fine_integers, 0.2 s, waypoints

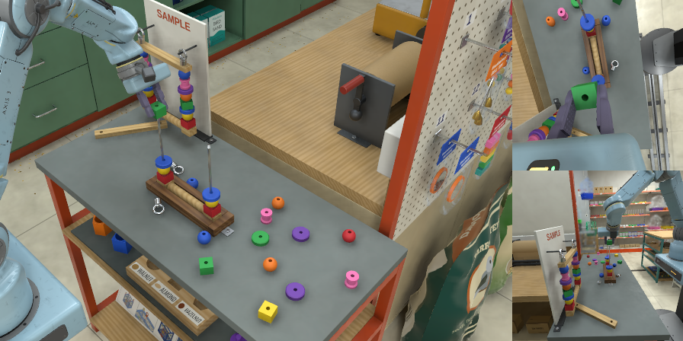R 545 108 249, 1 -50 -87, -100 -1 0, 29. Camera -66 -765 963, 57 51 -65, 68 -73 2
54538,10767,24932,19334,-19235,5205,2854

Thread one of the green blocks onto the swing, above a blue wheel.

54539,10766,22831,19332,-19240,5209,24
